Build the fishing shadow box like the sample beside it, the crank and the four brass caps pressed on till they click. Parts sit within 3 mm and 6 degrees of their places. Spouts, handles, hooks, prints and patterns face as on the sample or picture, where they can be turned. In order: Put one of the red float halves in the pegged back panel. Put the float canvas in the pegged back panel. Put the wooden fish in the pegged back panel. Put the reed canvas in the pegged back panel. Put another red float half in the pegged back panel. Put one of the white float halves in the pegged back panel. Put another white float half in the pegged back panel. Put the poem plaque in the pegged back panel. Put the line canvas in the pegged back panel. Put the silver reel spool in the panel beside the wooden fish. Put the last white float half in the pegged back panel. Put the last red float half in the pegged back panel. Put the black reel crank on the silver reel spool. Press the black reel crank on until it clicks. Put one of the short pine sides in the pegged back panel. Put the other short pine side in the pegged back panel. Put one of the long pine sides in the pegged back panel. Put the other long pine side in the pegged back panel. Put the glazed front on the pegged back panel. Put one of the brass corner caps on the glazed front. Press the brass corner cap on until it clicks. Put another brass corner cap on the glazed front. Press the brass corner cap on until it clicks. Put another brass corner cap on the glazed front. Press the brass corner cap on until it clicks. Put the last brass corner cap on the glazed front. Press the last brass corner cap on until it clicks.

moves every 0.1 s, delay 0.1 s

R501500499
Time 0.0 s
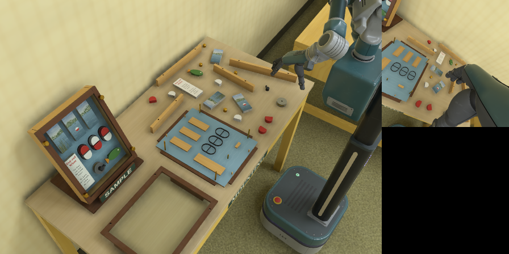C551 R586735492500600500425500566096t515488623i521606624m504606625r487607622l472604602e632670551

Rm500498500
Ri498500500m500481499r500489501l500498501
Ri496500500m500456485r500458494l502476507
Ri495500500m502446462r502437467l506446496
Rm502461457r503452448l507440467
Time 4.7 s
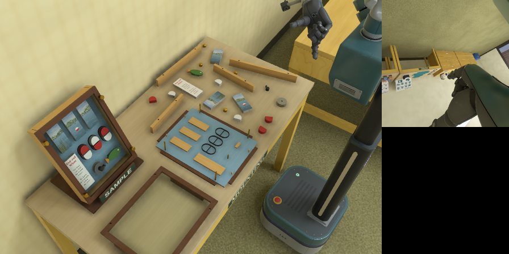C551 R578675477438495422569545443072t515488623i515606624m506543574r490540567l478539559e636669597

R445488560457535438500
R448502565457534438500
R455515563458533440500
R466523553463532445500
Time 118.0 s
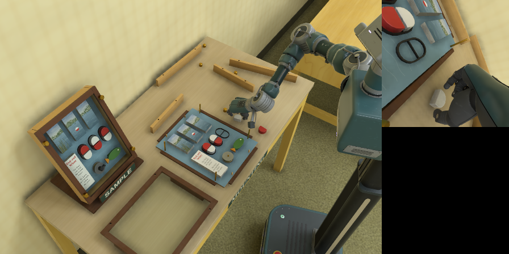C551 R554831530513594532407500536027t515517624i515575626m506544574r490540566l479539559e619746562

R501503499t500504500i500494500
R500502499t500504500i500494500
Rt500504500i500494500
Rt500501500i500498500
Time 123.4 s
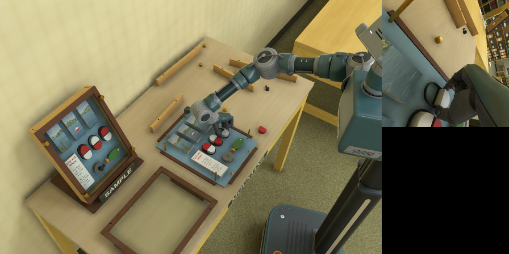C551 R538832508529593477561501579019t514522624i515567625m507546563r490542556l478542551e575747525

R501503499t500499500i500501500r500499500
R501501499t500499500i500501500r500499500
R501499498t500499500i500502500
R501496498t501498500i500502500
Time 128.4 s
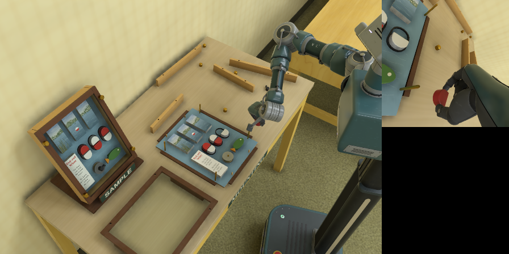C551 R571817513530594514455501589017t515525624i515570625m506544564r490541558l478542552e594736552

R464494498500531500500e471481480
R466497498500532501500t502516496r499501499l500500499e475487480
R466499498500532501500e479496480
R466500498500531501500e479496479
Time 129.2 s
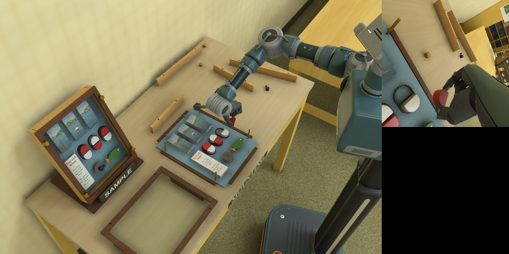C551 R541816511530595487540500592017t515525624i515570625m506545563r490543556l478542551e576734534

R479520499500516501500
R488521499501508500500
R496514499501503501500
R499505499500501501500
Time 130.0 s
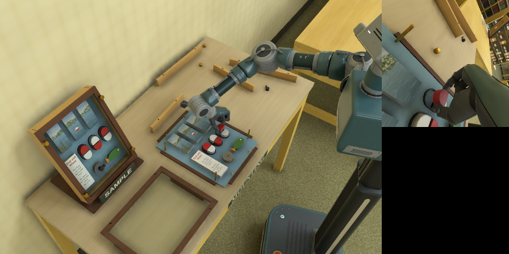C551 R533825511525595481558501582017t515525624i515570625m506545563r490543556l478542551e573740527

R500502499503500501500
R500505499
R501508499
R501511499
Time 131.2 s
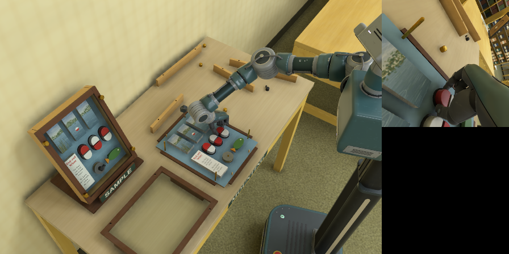C551 R532832512525596484558499582017t515525624i515570625m506545563r490543556l478542551e572745523

R502507498
hold
hold
R503505498t501508499i501492499
R502504499t501500500i500499500
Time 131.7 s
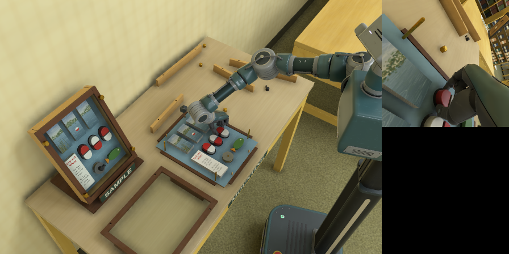C551 R532832512525596484558499581017t514525624i515570625m506545563r490543556l478542551e572745522

R502503499t500499500i500501500
R502501499t500499500i500502500
R502499499t501498500
R501496499501500500500t501497500i501502500
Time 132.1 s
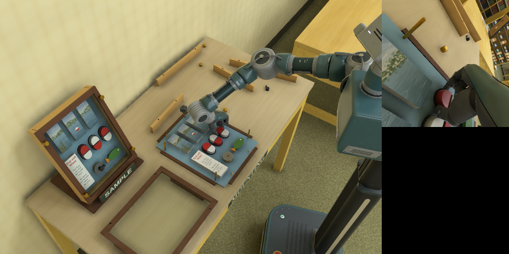C551 R532832512525596484558499582020t513523624i514572625m506545563r490543556l478542551e572745523

R501488498t501493500i500506500m500499504r500500503l500499503e499491502
R502481498501499500500t501493500i500506500m500499507r500499504e498486505
R503480496502493501500t501495500i500502500m500499507r500498507l501498506
R504486494503485503500t500499500m500500506l501499503
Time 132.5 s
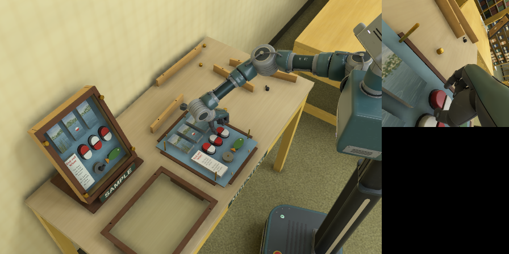C551 R532826511525596486555498583029t515516624i515578625m506543570r490541560l478540554e572740525

R504491492504478505500m500500504r500501503l500500503
R505494492505474506500i500500501r500500502l500500502
R505497491505472506500r500500502
R505498492504472507500m500500501r500499502l501500501
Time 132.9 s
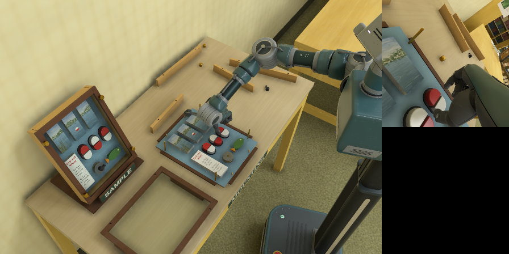C551 R533824509520598500524495597029t515516624i515577626m506543573r490541564l478540558e573736528

R505499493504472508500l501500501e501487506
R505499493503472508500
R505500493502472508500l500499501
R506501493501473507500e508497513
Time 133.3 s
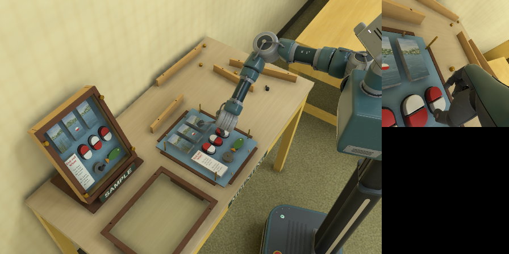C551 R535824507507599509486492599029t515516624i515577626m506543574r490540566l479539559e574731532

R506501494500476507500e512504516
R505501494500481506500e514509517
R504503494500487504500e511512511
R504505494500493502500e507511506
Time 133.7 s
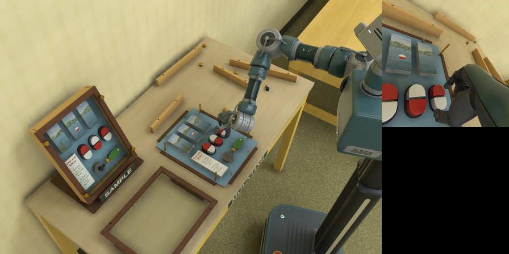C551 R536825505497599510460490591029t515516624i515577626m506543574r490540566l478539559e578733537

R503505496500497501500e504507503
hold
hold
hold
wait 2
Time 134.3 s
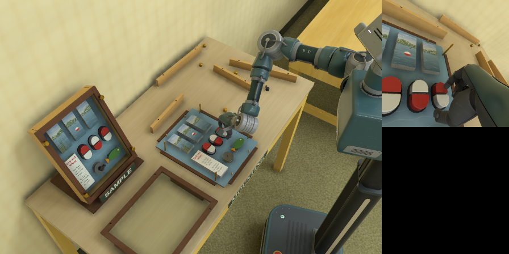C551 R537826504496599510458489590029t515516624i515577626m506543574r490540566l478539559e579735538

R501501498
R501503497
R501505497
R501505498
R501505499
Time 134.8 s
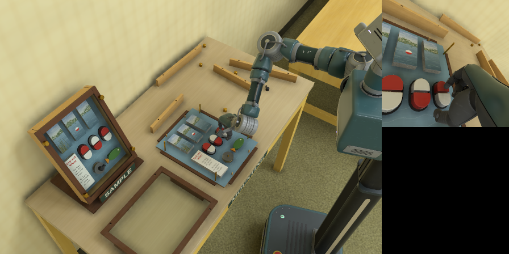C551 R537828504496599510458489590029t515516624i515577626m506543574r490540566l478539559e579736537

R501505499
R501505499
R501506499
R501508499i501500500
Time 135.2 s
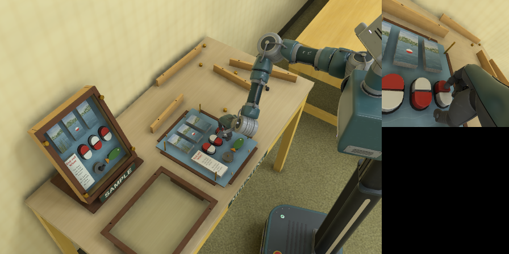C551 R537829504495599511458488590029t515516624i514577625m506543574r490540566l478539559e579737536

R501509499
R502509499
R500500499500500500500
R501500499499500499500
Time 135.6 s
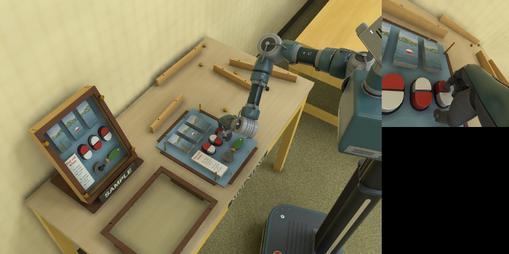C551 R537829504494599512459487590029t515516624i515578625m506543574r490540566l478539559e579738536

Ri501500500
hold
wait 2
R502499499
R504488501499499499500t500505500i499495500
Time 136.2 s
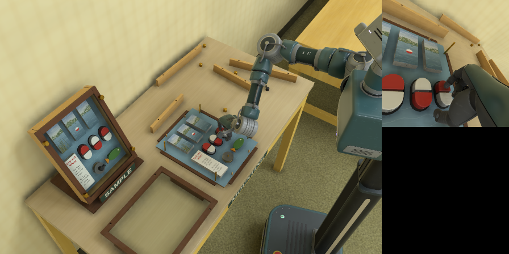C551 R536829504495599511458488590029t515516624i516578625m506543574r490540566l478539559e579738536

R509477504499497499500
R523472512499492500500i500496500
R539478520499487500500t501502500i501497500e538485542
R552486528498482499500t501508499i501492499m500500498r500500498l501500498e557492550
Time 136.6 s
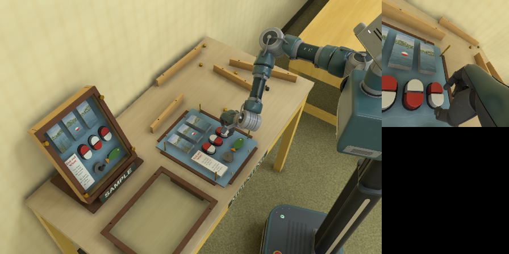C551 R542821507495599509452489587022t515521624i515573625m506543574r490540566l478539559e587731547

R557494530498479498500t500501500i500499500m499500500r500500501l501500500e576501553
R558498532498476498500t500506499i500494499m500500499r500500499l501500500e597504551
R556500535499474499500t499497501i499503501m500500501r500500501l500500501e607495542
R552499541499472499500
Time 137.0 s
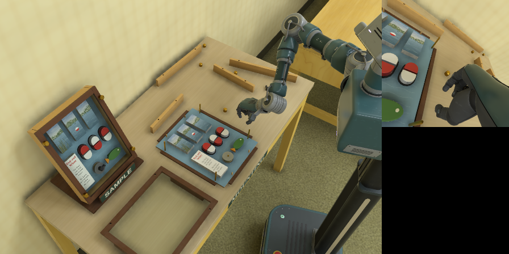C551 R565818519495600505428493569014t515526623i516568625m506543573r490540565l479539559e622731566

R547500545499471499500t500496501
R541500549498471498500i500501500
R536501553499472497500e599478486
R526500552499476498500
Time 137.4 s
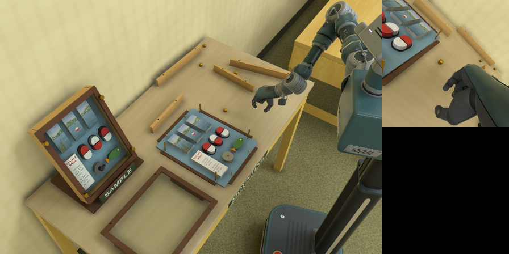C551 R583818537496600501407497536020t515522625i515572626m506543574r490540566l479539559e666721567

R518500547499479499500
R512500541499482499500
R507500528500488499500
R503500515500493500500
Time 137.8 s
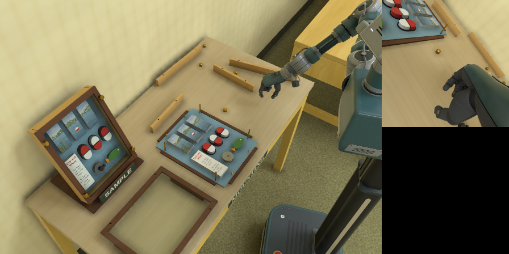C551 R591818555499600499400499509020t515522625i515572626m506543574r490540566l479539559e676715564

R501500506
R501500505500498500500e493493501
R502500504500498500500
R502502504500497499500
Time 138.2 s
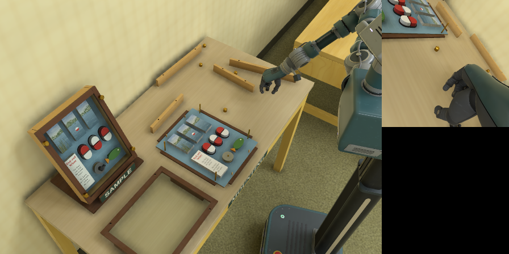C551 R591818559499600499400499504020t515522625i515572626m506543574r490540566l479539559e674713564

R501500505
R502501504500498500500
R503500505500497500500
R504500505
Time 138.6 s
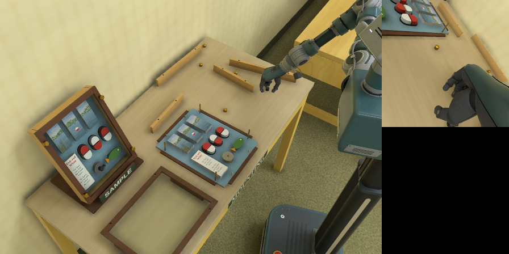C551 R592818562499600498400499501020t515522625i515572626m506543574r490540566l479539559e672710565

R503501504500498500500
R502500505501498500500e485487503
R504500508e480482503
R505499508501499500500e475480503
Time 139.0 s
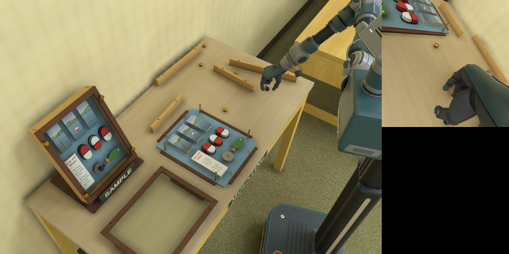C551 R592818565499600499400499497020t515522625i515572626m506543574r490540566l479539559e666705566

R503500505500498500500e471481503
R500502500500497500500e470485503
R499503499499497500500
R501501502500498500500
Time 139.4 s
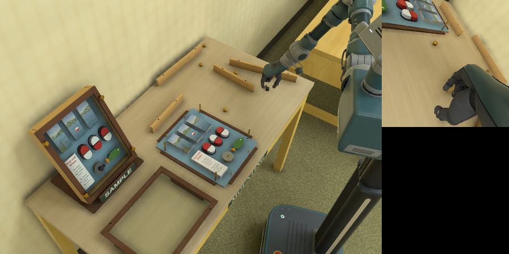C551 R593819567499600499400499494020t515522625i515572626m506543574r490540566l479539559e656699567

R503500504500497500500
R504503510500496500500e486498501
R507510526500492499500e479505503
R508517533500489499500e478515505
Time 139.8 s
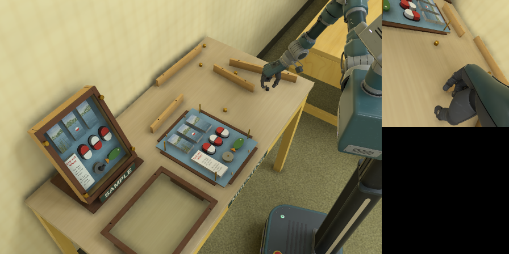C551 R593820571499600499401499489020t515522625i515572626m506543574r490540566l479539559e650699567

R508523526500491499500
R506522512
R504513503501499500500
hold
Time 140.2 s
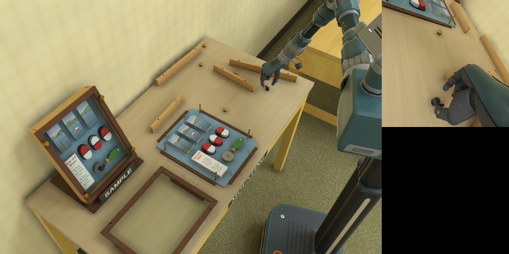C551 R596828580501600498402500479020t515522625i515572626m506543574r490540566l479539559e647706569

hold
hold
hold
hold
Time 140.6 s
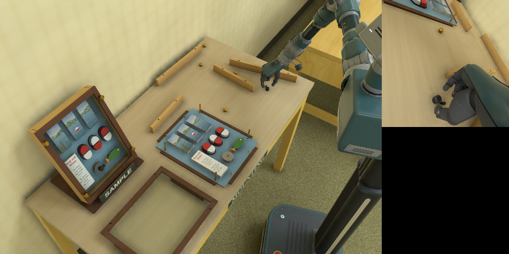C551 R596829580501600499402500479020t515522625i515572626m506543574r490540566l479539559e647707569

R502499499
R503498498
hold
hold
R501499499
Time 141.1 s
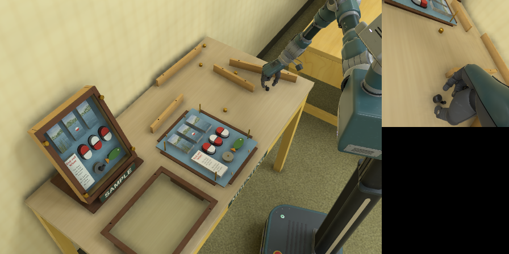C551 R596828580501600499402500479020t515522625i515572626m506543574r490540566l479539559e647706569

hold
Rt500503500i500498500
R500501498t500506500i500494500
R499504498t500506500
R499507498501500501500t500505500i500494500
R500508498t500505500i500494500
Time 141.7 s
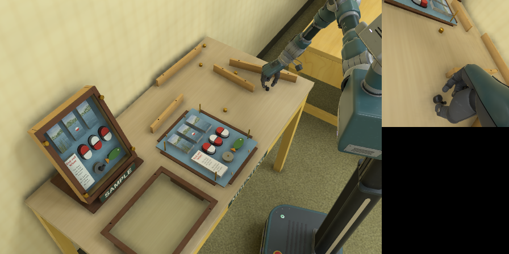C551 R596830580501600499402501479012t515528625i515566626m506543574r490540566l479539559e648708569

R500507498t500505500i500494500
R501505499t500505500i501493500
R501502499t500501499i500498499
R501501499t500505498i501494498m500500499r500500499
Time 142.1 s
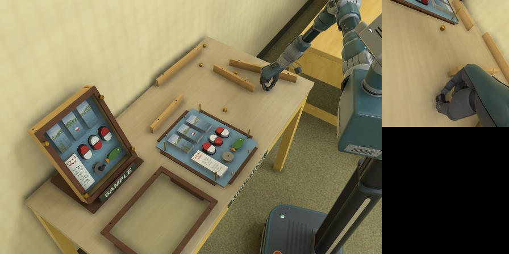C551 R595833580500600500402500479006t515531625i516561626m506543574r490540566l479539559e649711569

Rt501510497i502490497m500500497r500500497l501500498
R501500499t501513496i502489496
Rm500500497r500500497l501500497
Ri501489496m500500497r500500497
